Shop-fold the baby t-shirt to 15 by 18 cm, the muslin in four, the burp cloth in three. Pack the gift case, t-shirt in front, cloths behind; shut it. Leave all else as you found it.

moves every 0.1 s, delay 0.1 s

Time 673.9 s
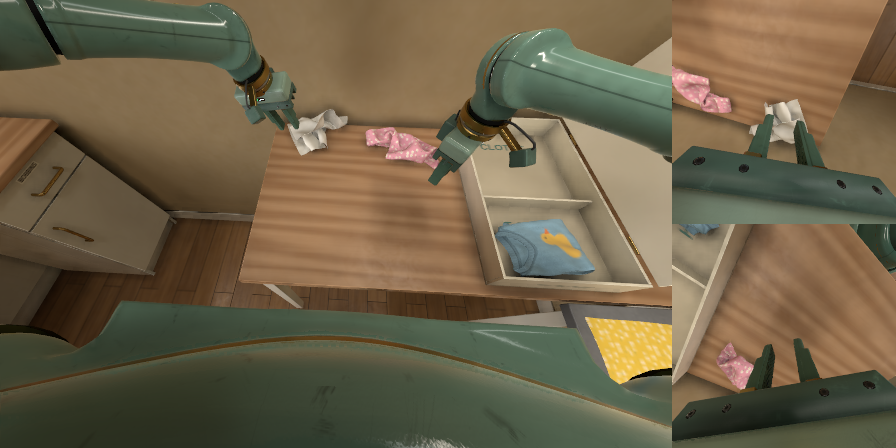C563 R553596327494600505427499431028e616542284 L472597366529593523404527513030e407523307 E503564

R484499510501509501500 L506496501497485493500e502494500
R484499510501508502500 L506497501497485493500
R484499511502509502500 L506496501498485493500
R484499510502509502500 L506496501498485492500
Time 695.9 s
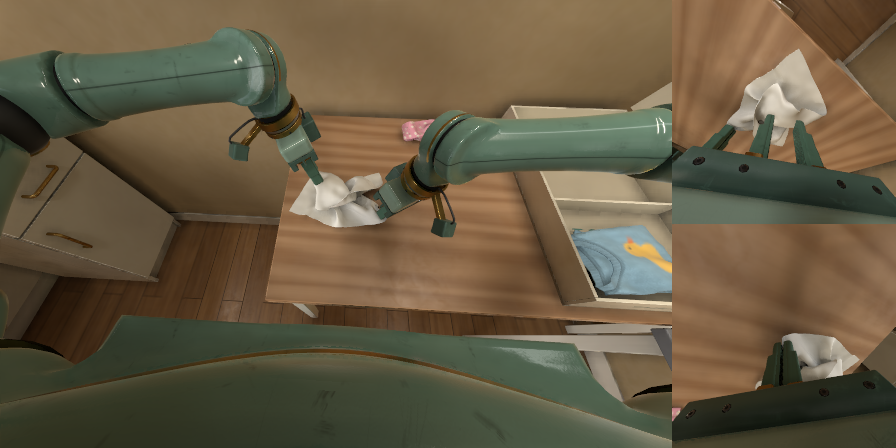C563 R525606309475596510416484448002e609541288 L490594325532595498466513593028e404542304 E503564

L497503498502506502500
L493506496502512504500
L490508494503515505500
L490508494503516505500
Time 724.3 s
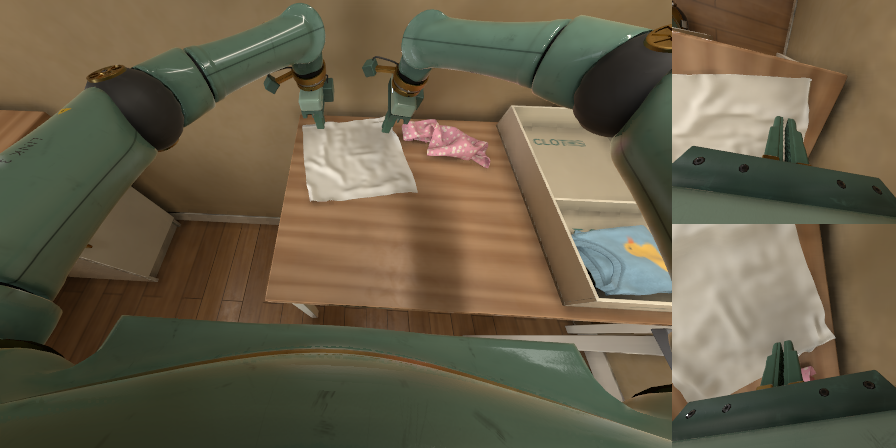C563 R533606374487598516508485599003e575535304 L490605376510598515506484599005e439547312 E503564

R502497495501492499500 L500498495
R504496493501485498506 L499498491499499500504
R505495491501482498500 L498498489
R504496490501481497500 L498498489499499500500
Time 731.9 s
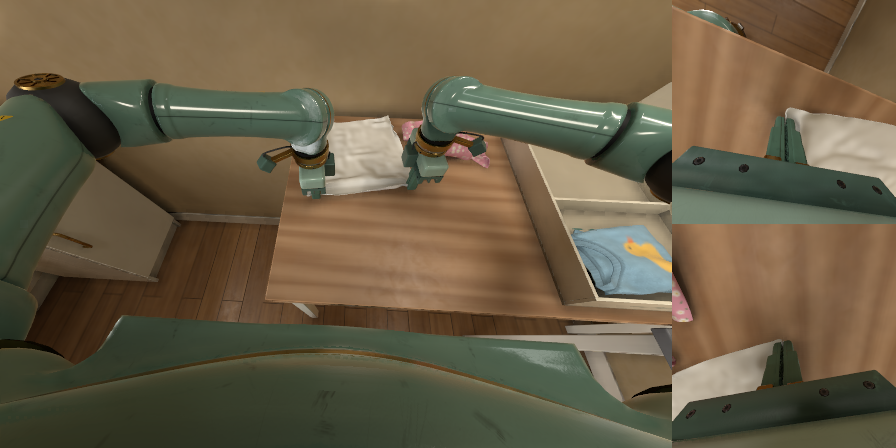C563 R546614334500600500506500400002e604548291 L488614327500600501492499600002e419548310 E503564

hold
hold
hold
R499500496 L498499497500501500500
R497498491499501500500 L496497495
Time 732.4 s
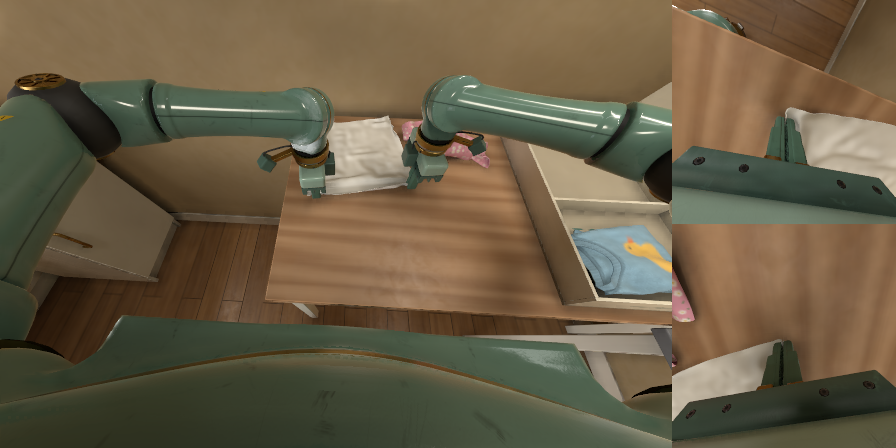C563 R546614334500600500506500400002e604548291 L488614327500600501493499600002e419547309 E503564

R496495488 L496494493500501500500
R496493488500501500500 L496493492500501500500
R495495486500502500500 L496495489499502499500
R495498483499502500500 L495498487499502499500
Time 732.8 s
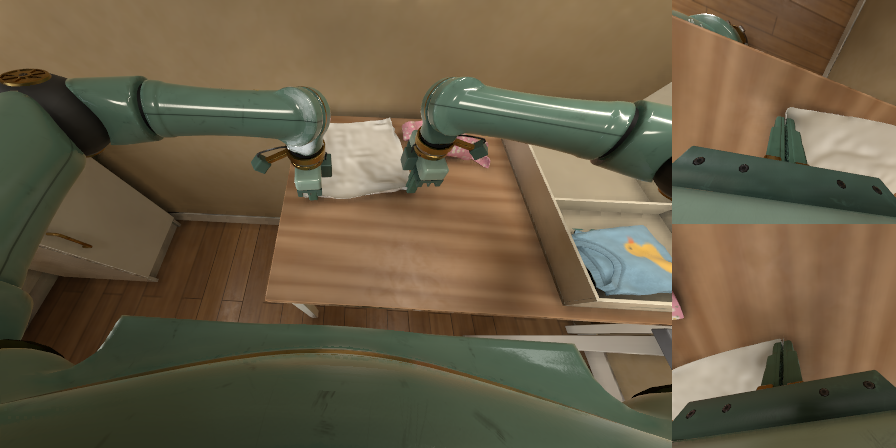C563 R544612329500600500504500400002e605546290 L486612323501600501495499600002e416546309 E503564

R495499481499502501500 L494500487499502499500
R495499481499502501500 L494500486499502500500
R495500480 L495500486498502500500
R495500481498501500500 L495500486498502500500
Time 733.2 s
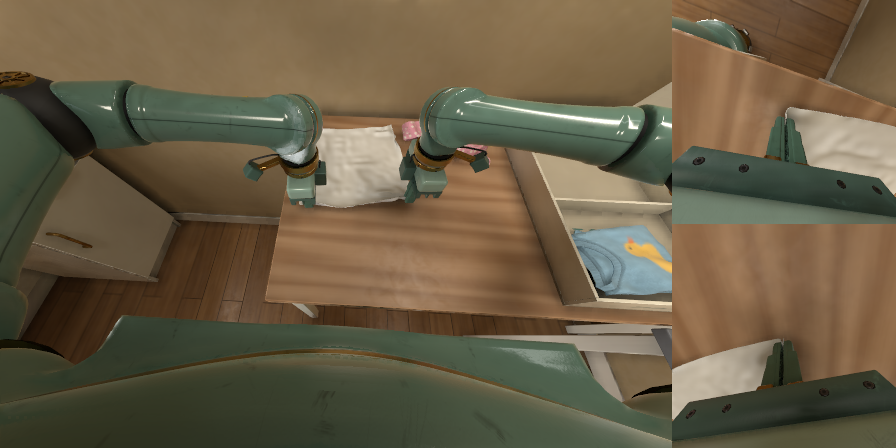C563 R543612322499600499501499400002e607546289 L484612318501600500497500600002e413546308 E503564

R495500481498502501500 L495500486499502499500
R495499481 L495500486499502499500
R495500481499502501500 L494500486499502500500
R494500481 L494500486498502500500
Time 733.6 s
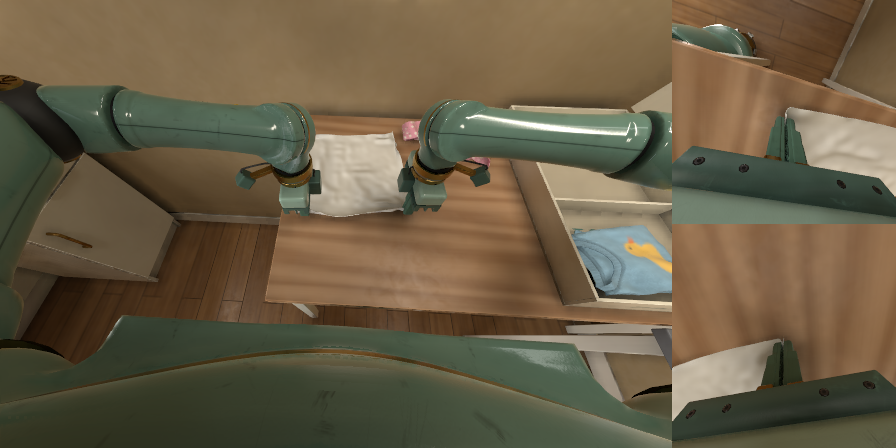C563 R540612313498600497499497400002e608546288 L482612312502600498500502600002e409546306 E503564

R495500481498502501500 L495500486498503499500
R495499481 L495500486
R495499481499502501500 L495500486499502499500
R495499481499502500500 L495500486499502500500
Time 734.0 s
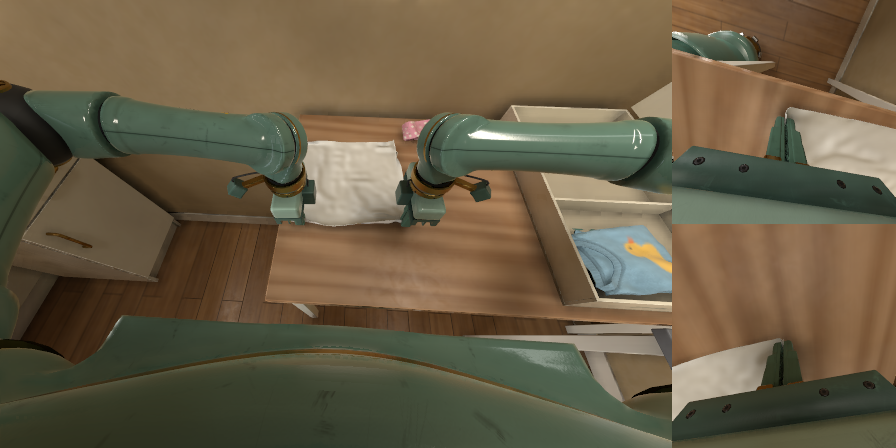C563 R538612305496600496496496400002e609546287 L480612306504600496504504600002e406547305 E503564

R497500481498501500500 L496500485499502500500
R498500481 L497499484499501500500
R498500482498500501500 L498499483498500499500
R498499482498501501500 L499500483
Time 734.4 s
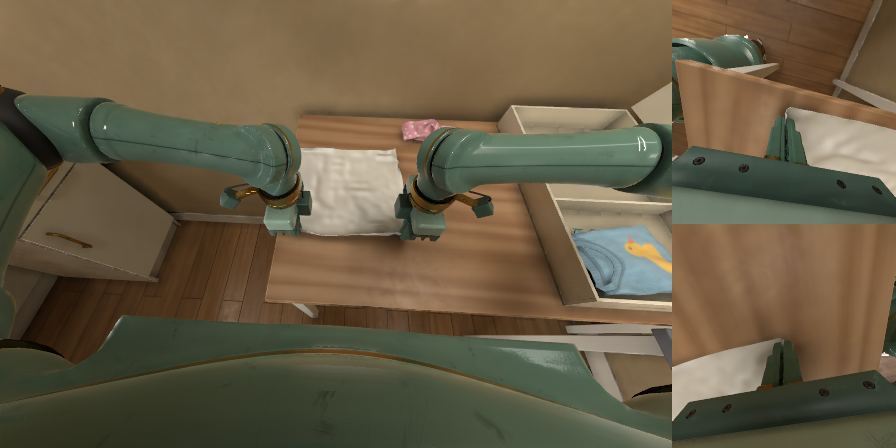C563 R537612298496600494495494400002e609546287 L478612300504600494505506600002e404547304 E503564

R499499482 L499501483498501500500
R499499481498500500500 L499500483498501500500
R499500482498500501500 L498499483
R499500482498501501500 L498500483498500500500
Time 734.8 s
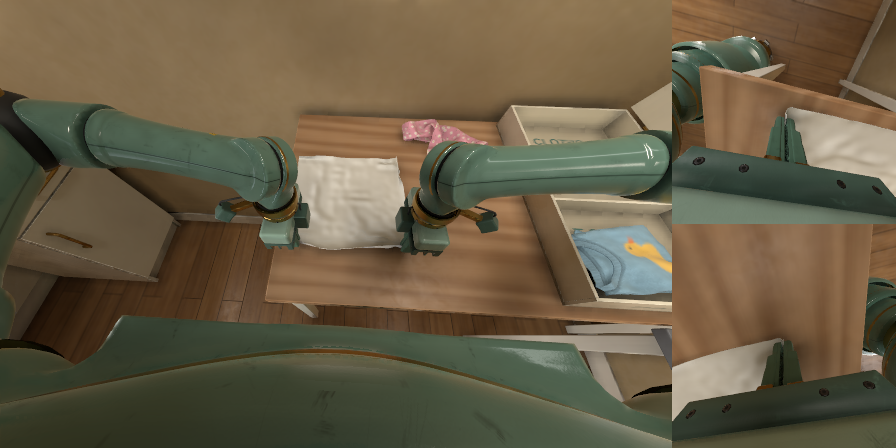C563 R536612290495600492495491401002e610547286 L478612293505600492506508600002e404547303 E503564

R499500482 L499500482498501500500
R499499483498500500500 L499500484
R499499489 L499499489
hold
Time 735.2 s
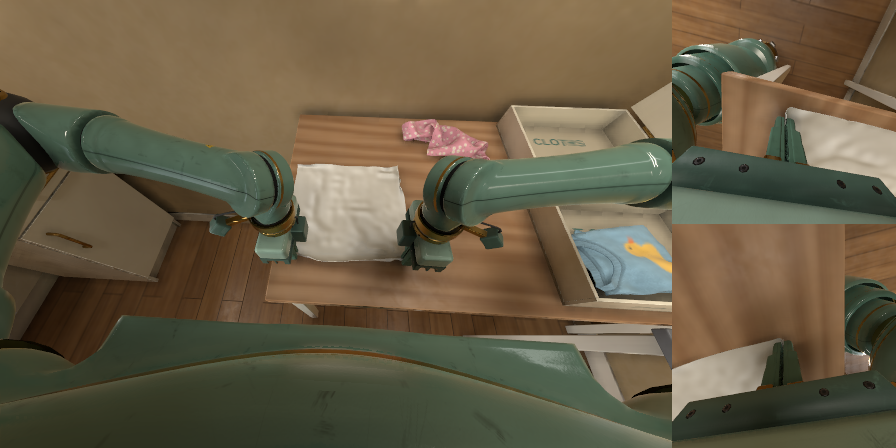C563 R536612284494599490494489401002e611547286 L477612287505599490507509599002e404548303 E503564

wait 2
L500500500
hold
L500501500
hold
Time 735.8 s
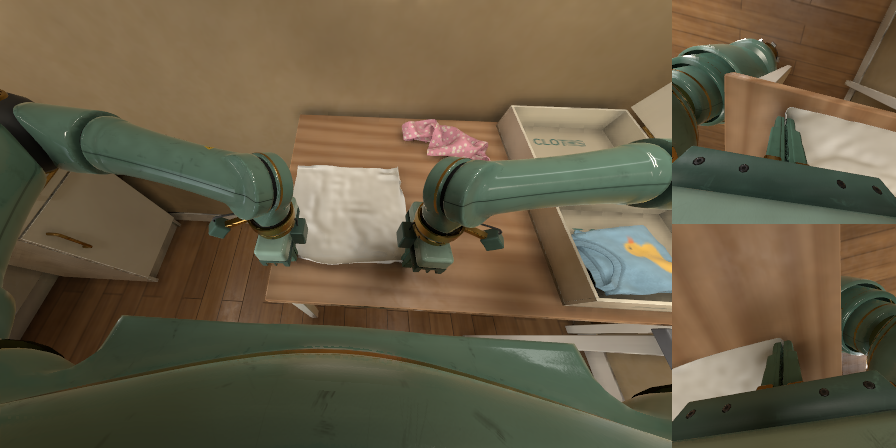C563 R536612284494599489494489401002e611547286 L477613287504599490507510599002e404548303 E503564

L500500500
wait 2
R500491502499500500500 L500491502498500499500
R500483505498500501500 L500483505497500499500
R500479508497500501500 L500479507497500500500
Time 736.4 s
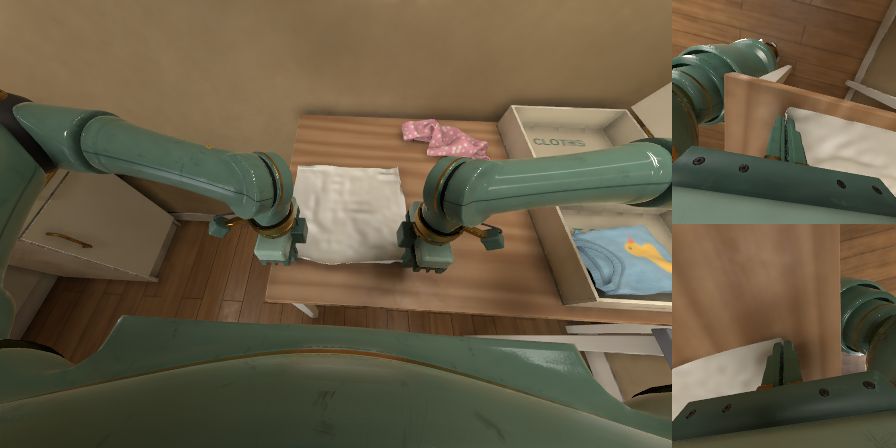C563 R536609285494599488494488401002e611545286 L477610288505599488507511599002e403545303 E503564

R500480509497500500500 L500480508497500500500
R500481511497500500500 L500480511496500500500
R500481513497500501500 L500481513496500500500
R501482515496500501500 L501482514497500500500
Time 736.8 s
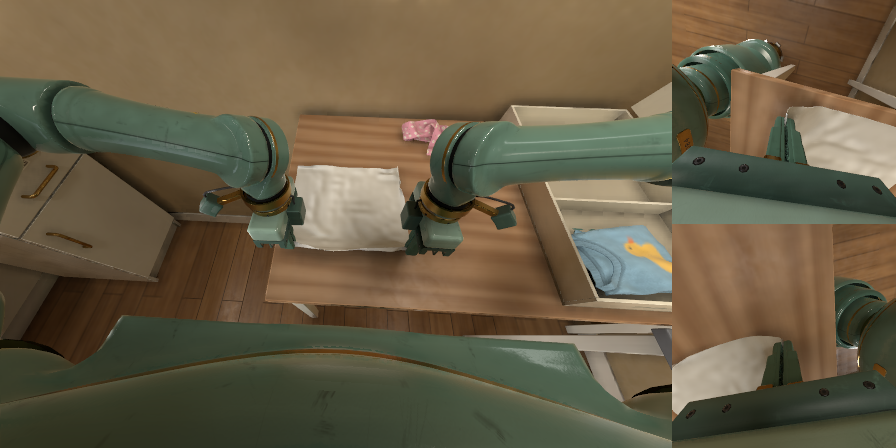C563 R536601289493599484495484401002e611539287 L477602292505599484507516598002e403539304 E503564

R501483516496500500500 L501483515497500500500
R500484518497500500500 L501484518497500500500
R500486519497500500500 L500486519497501500500
R501488520497500500500 L501487520497501500500
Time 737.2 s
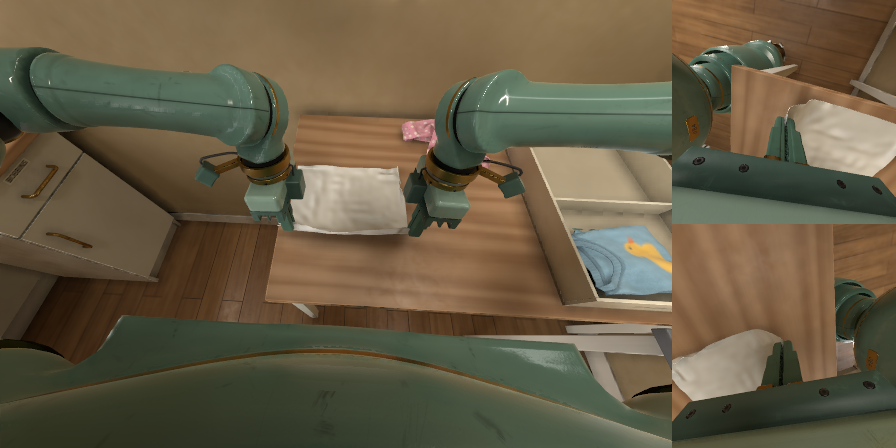C563 R536594296492598479495479402002e610535288 L478595299505598479507520598002e403535304 E503564

R501489521497500501500 L501489521497500500500
R501491522497500501500 L501491521497500500500
R501493523497500500500 L501492522497500500500
R501495524497500500500 L501494523497500500500
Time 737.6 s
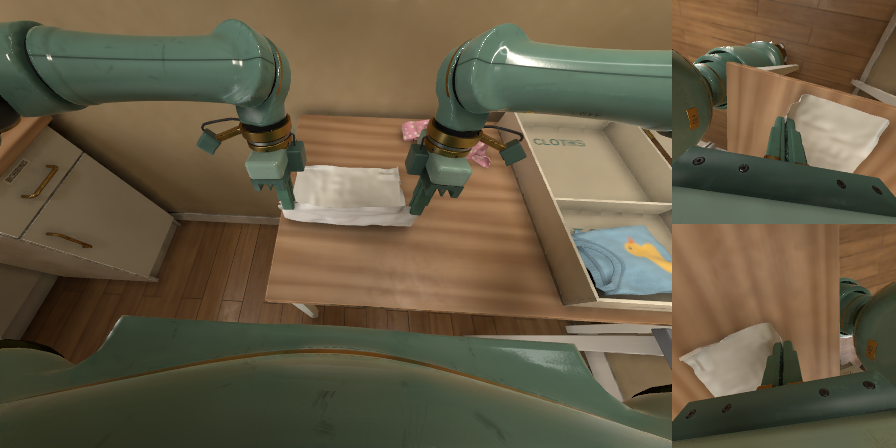C563 R537591304492596475495475403002e608533289 L478591306505597475508524597002e405533305 E503564

R501497524497500501500 L501496524497500500500
R501499524497500501500 L501499523497500500500
R501501524497500500500 L500501523497500500500
R501503523497500500500 L500503523497500500500
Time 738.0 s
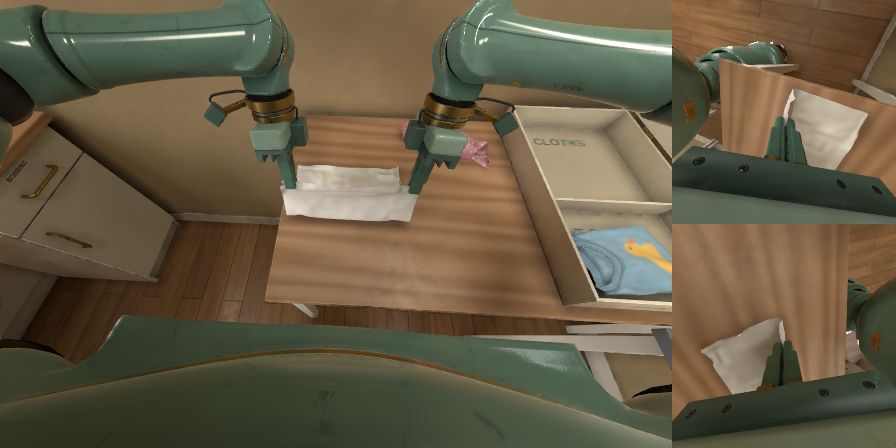C563 R537589315491595470495469405002e602533293 L478590318505595470508530595002e409533307 E503564

R501504522497500500500 L501504522497500500500
R501507522498500500500 L501506522497500500500
R501509522498500500500 L501508522497500500500
R501510521497500501500 L501510520497500500500
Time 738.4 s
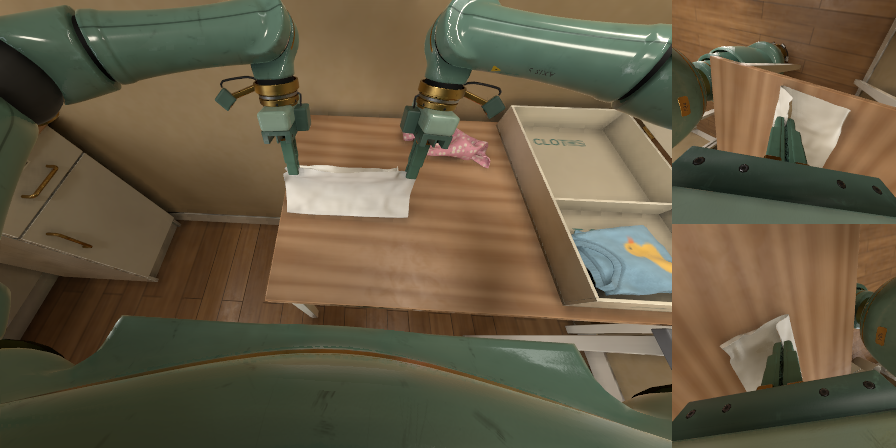C563 R538592325491593465496465407002e596535297 L479592327505593465508535593002e415535309 E503564

R501511519497500501500 L501512518498500500500
R501514518498500500500 L501514518498500500500
R500515517498500500500 L500514517497500500500
R500516515497500500500 L501516515497500500500
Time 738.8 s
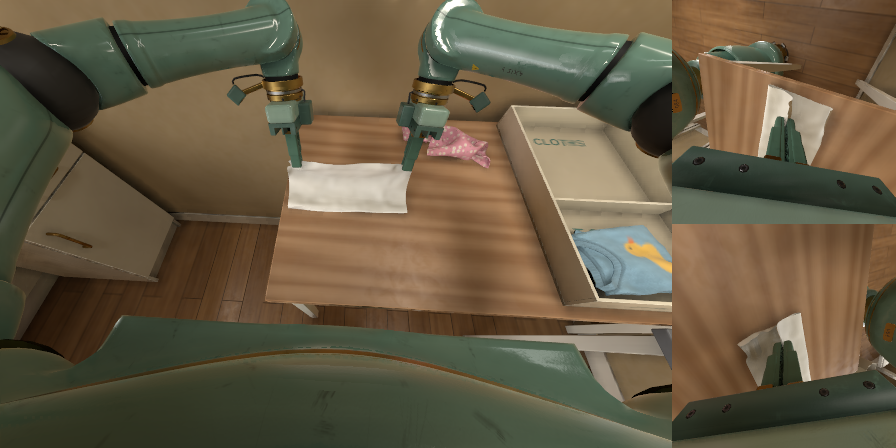C563 R538597333490591461496460408002e589539300 L479597335505592460508539592002e422539311 E503564

R500517513497501500500 L501517513498500500500
R501518511498500500500 L501518511498500500500
R501519510498500501500 L500518510497500500500
R500520508498500501500 L500519508497500500500
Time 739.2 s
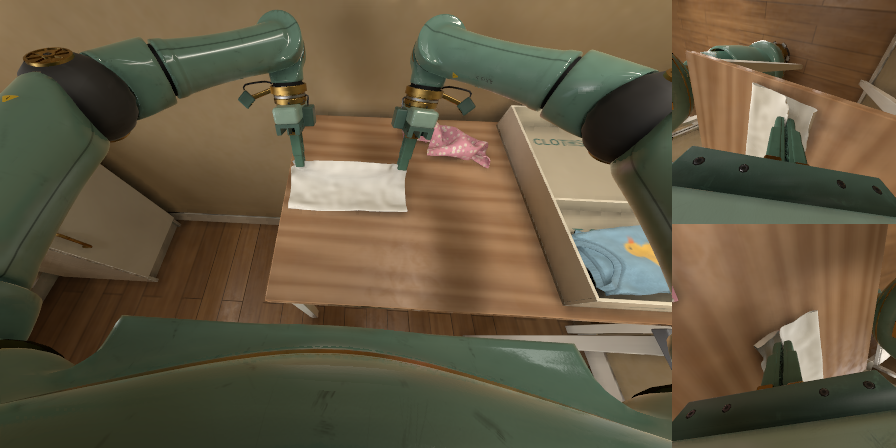C563 R538604339489589456496456410002e581544302 L480604341506590456508543590002e430545312 E503564

R500518506498500500500 L500518506498500500500
R500511503 L500512503499500500500
hold
R500500500500500500500
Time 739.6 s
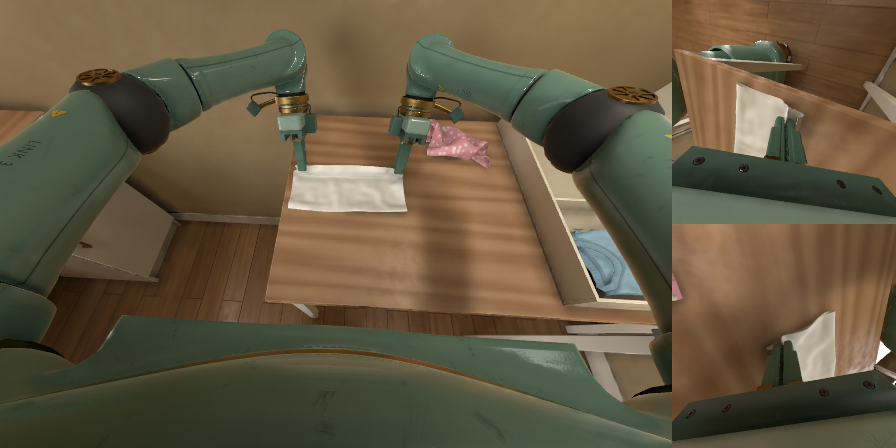C563 R538610341489588454496453412002e577548303 L480611343506588453508547588002e435548311 E503564

hold
L500499500
hold
R500499499
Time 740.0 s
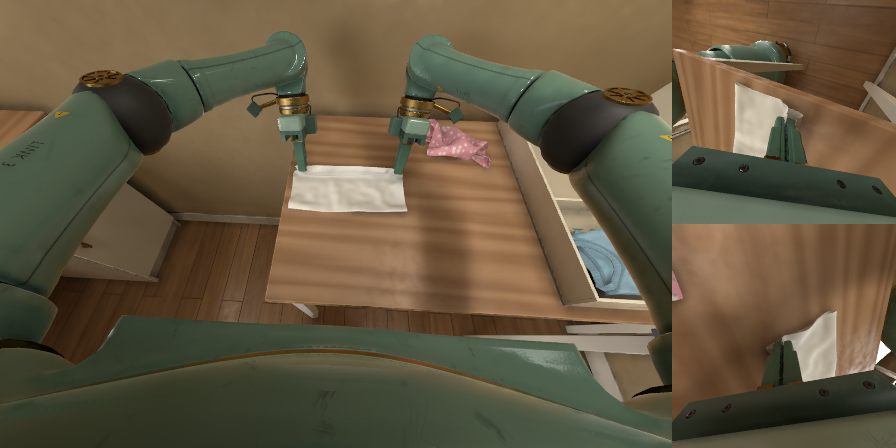C563 R538610341489588454497453412002e576548303 L480611343506588453508546588002e434548312 E503564

hold
R500499500501500500507 L500499500501500500507
R500498502503500500500 L500498502503500500500
R500497504506500500510 L500497504506500500510
R500496504507500500500 L501496504507500499500
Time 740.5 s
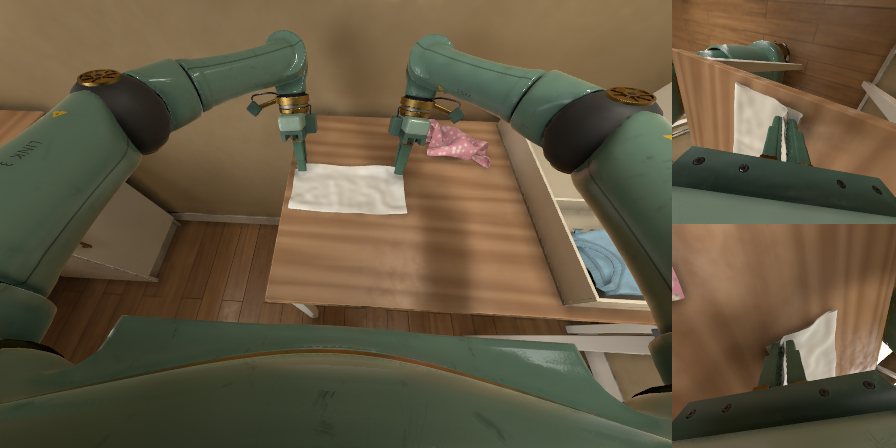C563 R538610342489589456496456411018e578547302 L480610344506590456508544590018e433547312 E503564

R501496504507501499508 L501496504506499499508
R500497504506501499500 L500497504506499499500
R500498504507500499500 L500497504508500500500
R500499504510500500500 L500499504511500500500
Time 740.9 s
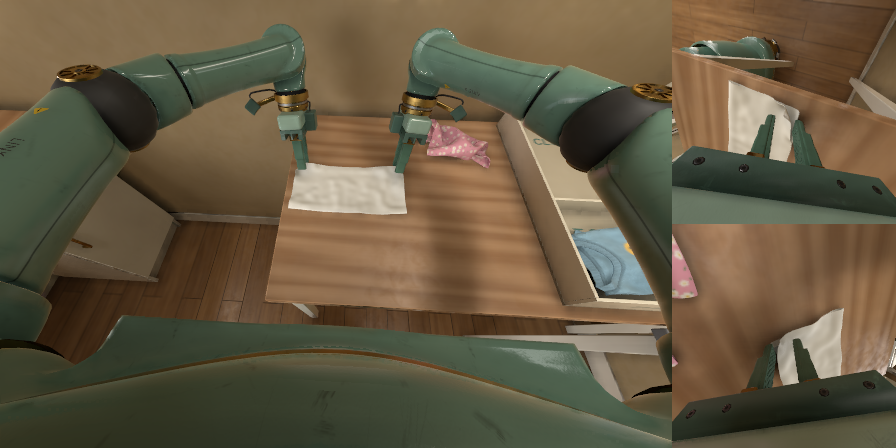C563 R538609344489593465495464407026e582546302 L480609346507593465508535593026e428546311 E503564

R500500504513501500500 L501500503513499499500
R501501503515501499500 L500501503514499499500
R501502503515501499500 L499502504514499499500
R500502503515500499500 L500502504515499499500
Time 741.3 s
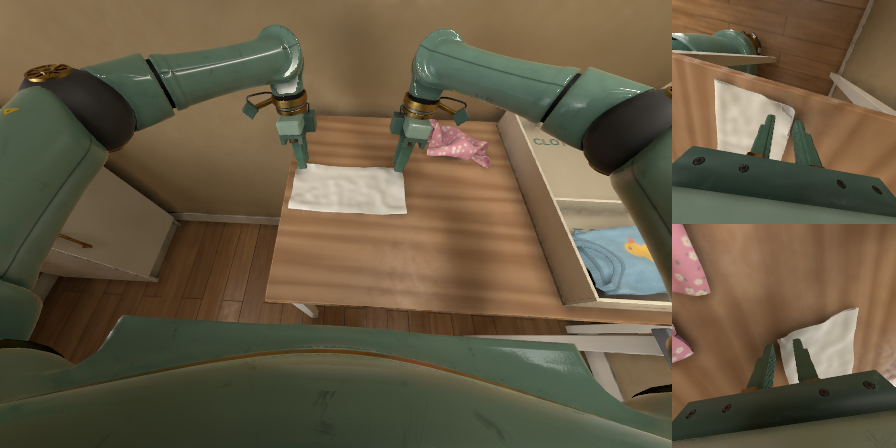C563 R538609345490598480494480402026e588546300 L480609347508598480507519598026e423546310 E503564

R500501505513500499500e513498494 L500501505514500499500
R500500508510500500500e507497497 L501500508511500499500
R501500512508501500500 L501500512508500499500
R501500514508501500500 L501500513507500499500
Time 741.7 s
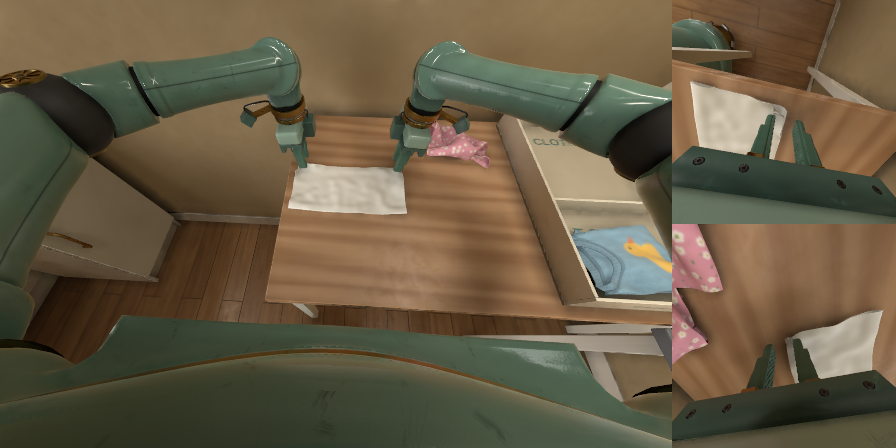C563 R539610348491600500494500400026e594545297 L480610351509600501507499600026e417547309 E503564

R501498511507500500500 L501498511506499500500
R499491505504498499500 L500492505503497500500
R499486501501496499500 L499487500501496500500
R498484500500496500500 L498485497500496500500
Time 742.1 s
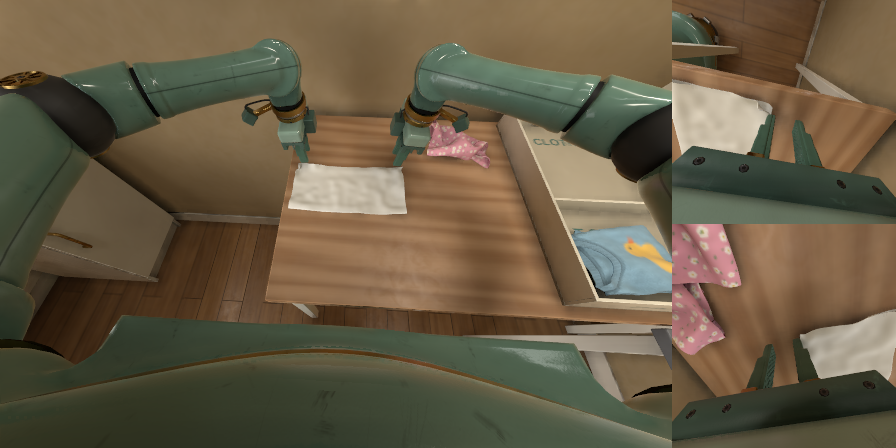C563 R538608352492599508495507400026e594544297 L480608354510599507504493600026e416545309 E503564

R498484499500496500500 L499486497500496500500
R498484499500496500500 L499485497500496499500
R498486499501497500500 L499487498499497499500
R499492499500498500500 L499492499
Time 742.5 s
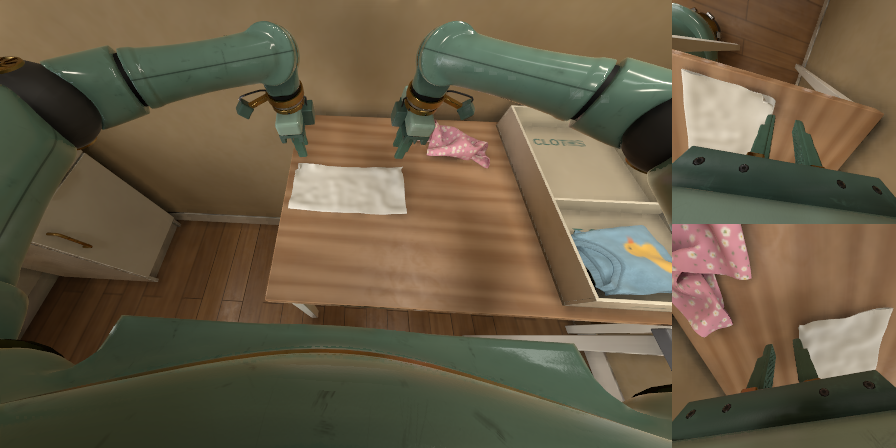C563 R538602352492599507501507400026e594541297 L480603353510599508498492600026e415542309 E503564

hold
hold
hold
R492498498500493499500 L497498493500493500500
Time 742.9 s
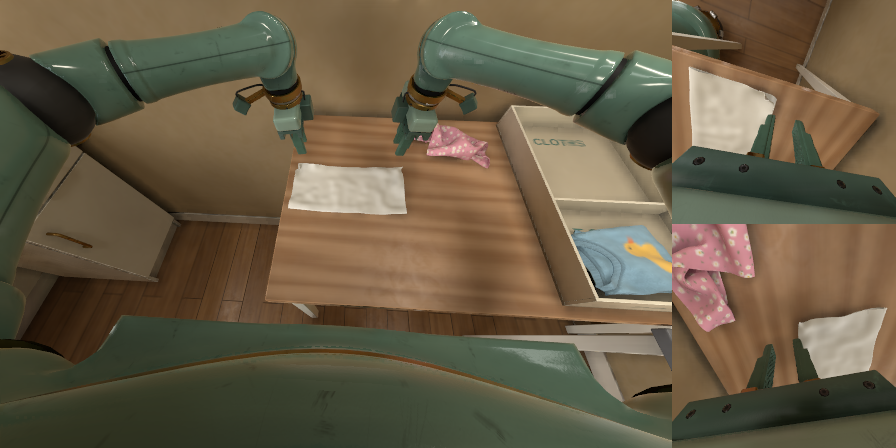C563 R538601352492599507502507400026e594541297 L480602353510599507498493600026e415542309 E503564

R484497497500485499500 L494498487500487499500
R480497496499482499500 L491497484500484498500
R480498495499482499500 L491498484500484498500
R480498495499482499500 L492498484500484498500
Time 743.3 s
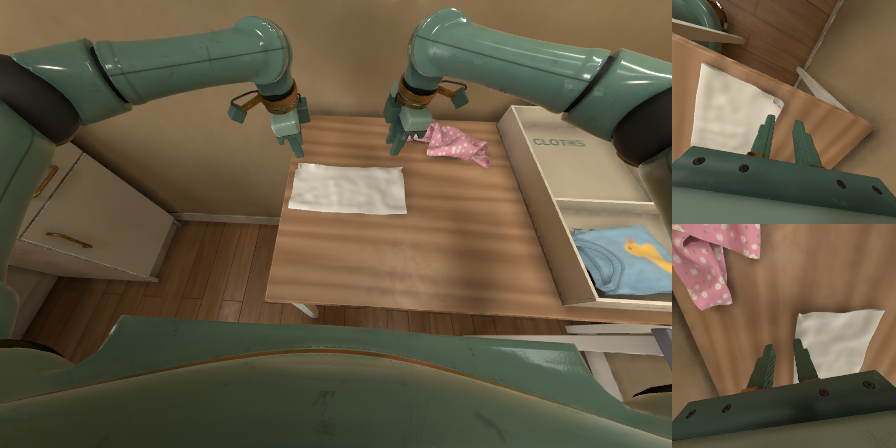C563 R532600351492600505522506403026e589541300 L477601348510599509480493598026e409540307 E503564

R481498495499482499500 L493498484500484498500
R481497496499482499500 L493497484500484498500
R480497496499482499500 L492497484500484499500
R481497496499482499500 L492498484499485499500
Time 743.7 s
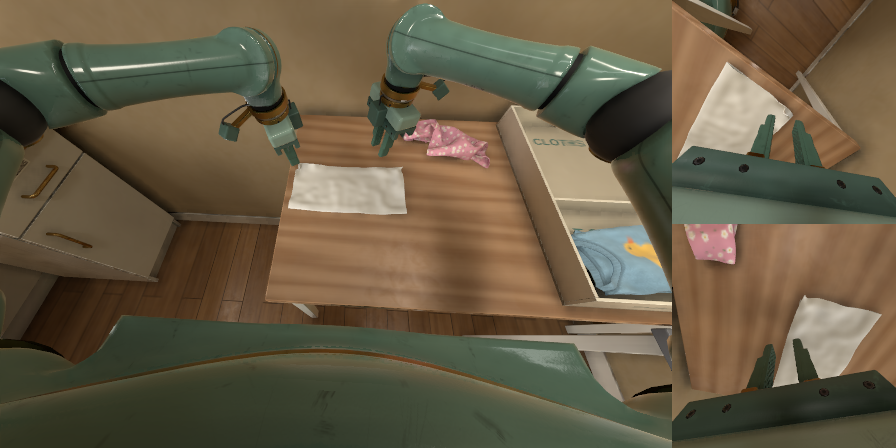C563 R523599349493600501547504412026e582542302 L474600342511599512457494590026e403538304 E503564

R481498495499482499504 L492498483499485498504
R481498495499482499500 L492498483500484498500
R480498496499483500500 L493498484500484498500
R477501497499483500500 L498501486500484498500
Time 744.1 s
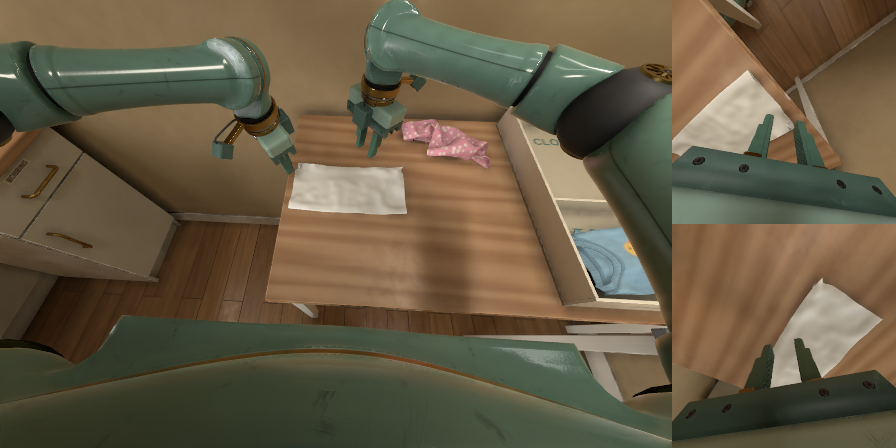C563 R515598348494600497568502427030e574543304 L471599335510598514438495578030e398536301 E503564

R473505498499483501500 L502504488501483498500
R471507498500484501500 L505506489501482499500
R472507498500485501500 L505506489501482499500
R472507498500484501500 L505507488501482498500
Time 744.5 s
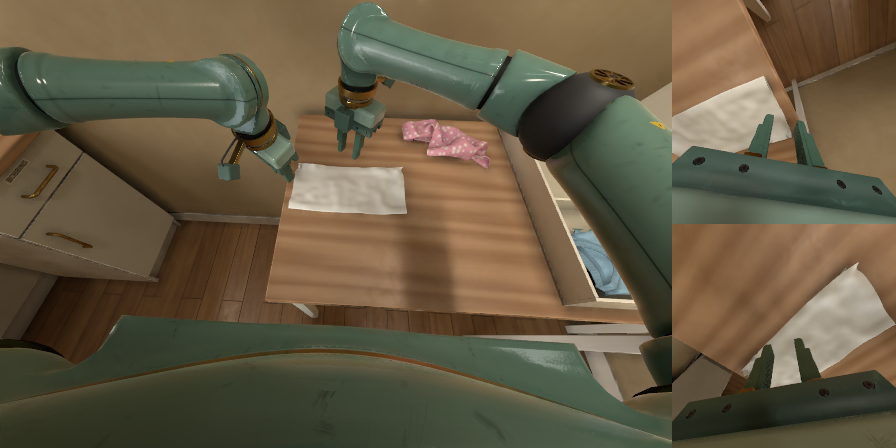C563 R504600347495600495583502445030e563545305 L472601330509598517420496560030e398536302 E503564

R471507498500484501500 L505507488501482498500
R471508498500484501500 L505507489501482498500
R472508499500484501500 L505506489502483498500
R472507499500484501500 L505506488502482498500
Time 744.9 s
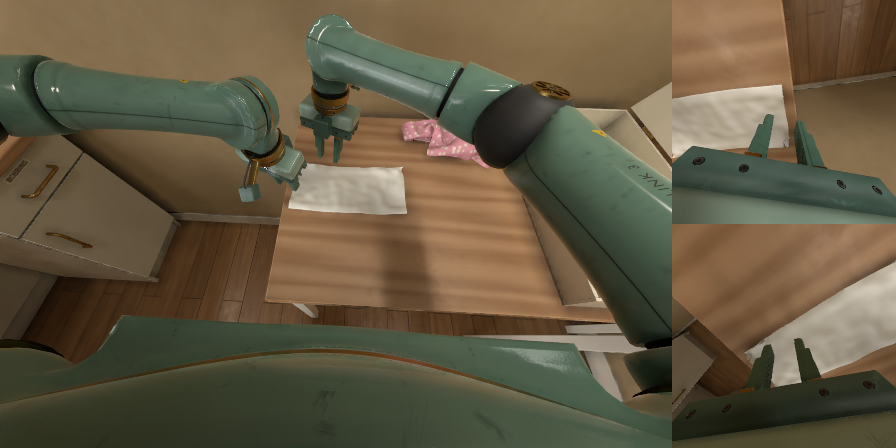C563 R494603346495600493593502463030e553547304 L473604326507598521409498541030e400537302 E503564

R471507499499484501500 L505506488501482498500
R471507499500485501500 L505506489501482498500
R473506499500486501500 L505506489501483499500
R483503499501491501500 L503504493501490499500
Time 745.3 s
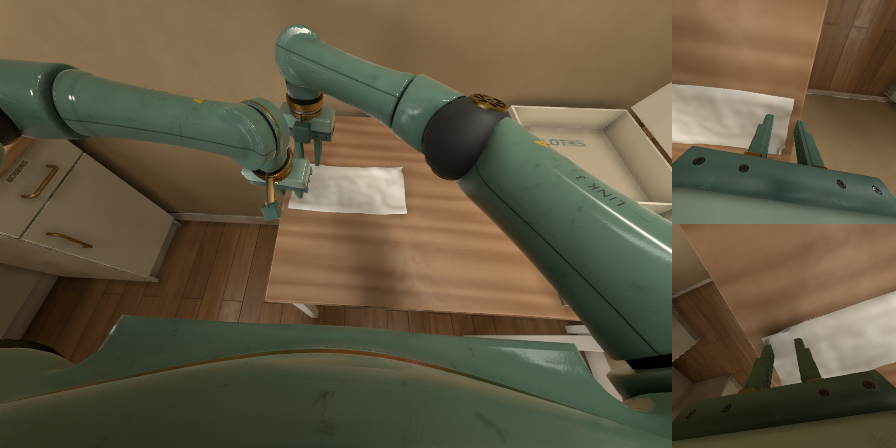C563 R481607346496599490599503488030e531548299 L475607321503597524401500512030e405537305 E503564

R494501499501496500500
hold
L501499499500500500500
hold
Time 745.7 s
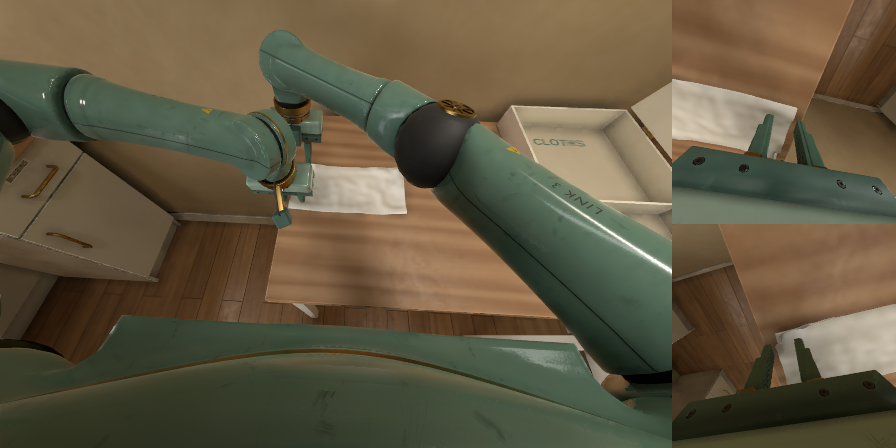C563 R478608346496599490600503494030e529548298 L476608320502597525400501507030e405537305 E503564

R500499500
L500500500
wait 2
R499503499 L499503500
R499507499501500499500 L498507501
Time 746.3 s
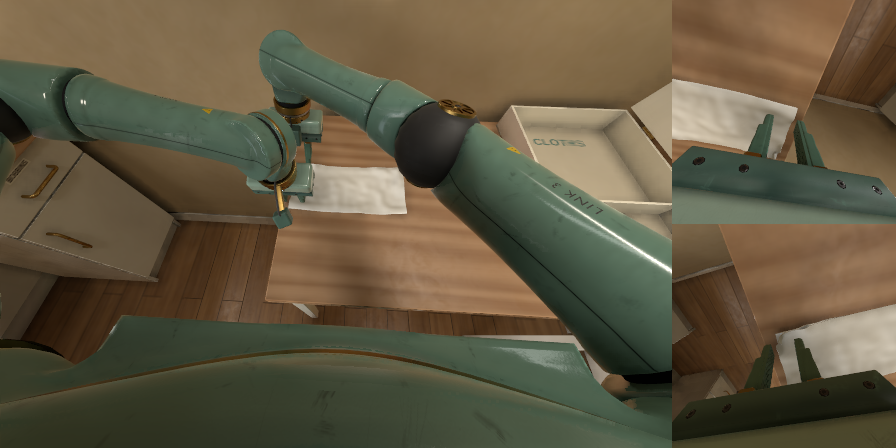C563 R478608346496599490600503494030e528548298 L476609320502597525400501507030e405538305 E503564

R498509498 L497509501
R498509498501500499500 L498509501
R499508499 L499508501
R500506500 L500506501
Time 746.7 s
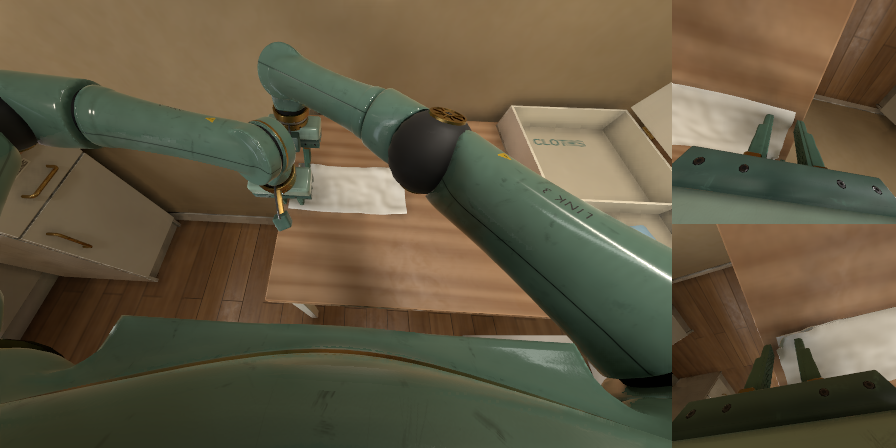C563 R477612345498600491600502494030e526549296 L475612321502597525400501507030e404540305 E503564

R500505499 L500505500
R501505499 L500505499
hold
hold
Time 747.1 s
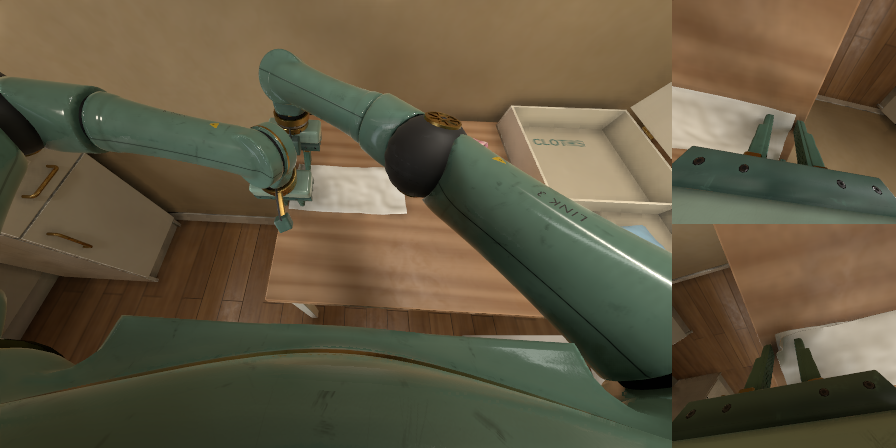C563 R477614346498600491600502494030e526550296 L475614321502597525400501507030e404542305 E503564

hold
L500503499
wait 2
R501503500500500500497 L501504499499500501497
R502503500500500500493 L501504499499500501493
Re505499503 L502504499
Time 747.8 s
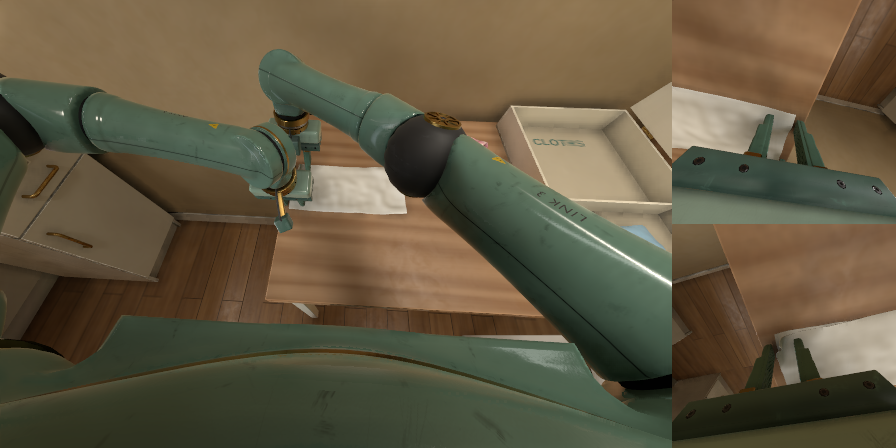C563 R477614346498600492600501494027e526550296 L475614321503597525400501507029e405542305 E503564

R502503500499500501494 L502504500500500500489
R503503500 L502504500
R503503499500500500497 L502504500500500501486
R503503499500500500500 L502504500
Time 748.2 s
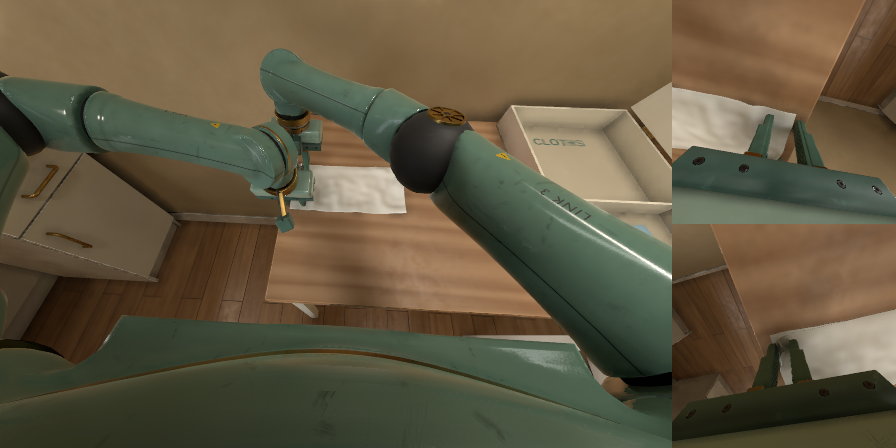C563 R478613346498600492600502494014e529550298 L476614321503597525400501507016e405542305 E503564

R502503500499500500497 L502504500499500501495
R503503500
R503503500500500500497 L501504499500500500497
R503503500 L502504499
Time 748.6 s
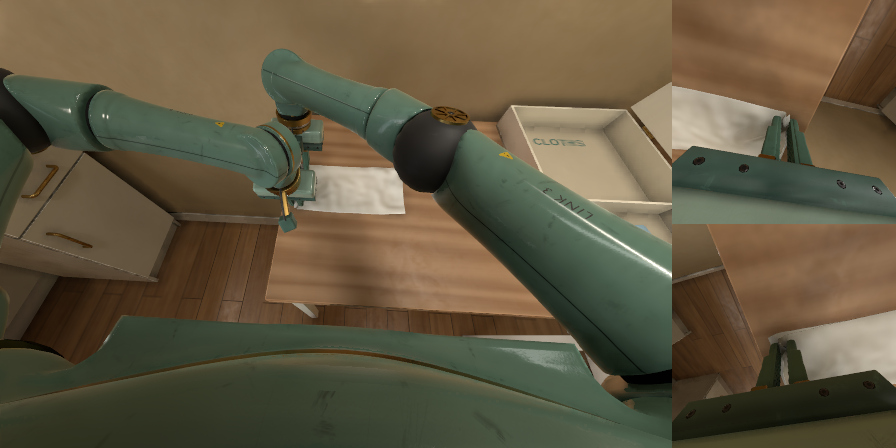C563 R479613346498600492600501494007e530550298 L477614321502597525400501507005e406541306 E503564

R503503499500501500497 L502504500500500500497
R503503499 L502504500
R503505499499500500500 L502504500
L502504499
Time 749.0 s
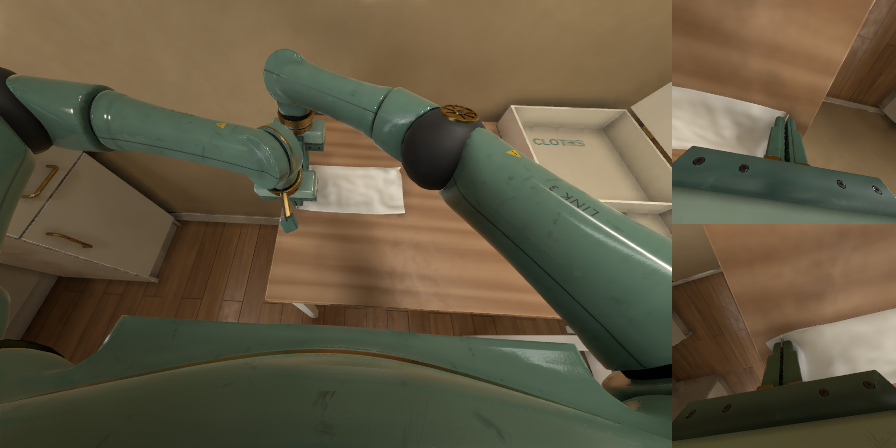C563 R479613345498600492600502493002e531550299 L478614321502597526400501507003e407542306 E503564

R503503499 L503504499
hold
hold
hold
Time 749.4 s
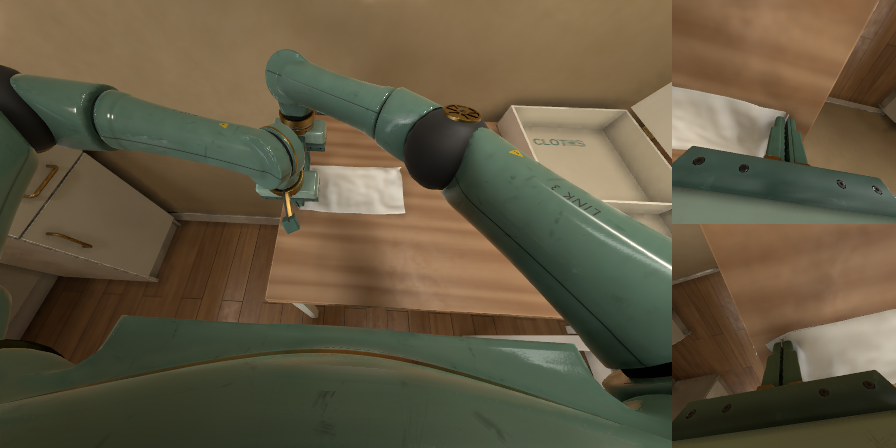C563 R480613345498600492600502494002e532550299 L478614321502597526400501507003e408542306 E503564

R501502500504500498500 L500503500503500500500
R500500500508500497500 L500502500507500500500
R498498500510500496500 L500502500509500500500
R498497500510500496507 L500501500509500500500
